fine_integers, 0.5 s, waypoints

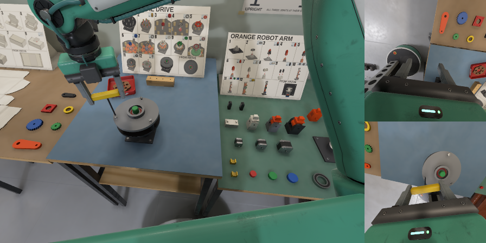R 487 150 192, 2 0 -100, 19 -98 0, 71. L 401 398 236, 0 0 -100, 96 -27 0, 70. Base. Camera 131 -8 486, 63 -9 -77, -14 -99 0
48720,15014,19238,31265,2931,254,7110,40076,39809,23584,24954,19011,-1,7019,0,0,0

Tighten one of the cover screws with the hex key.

48534,15278,19195,24359,19743,187,6111,40063,39803,23567,24955,19013,-6,7019,-5,3,4
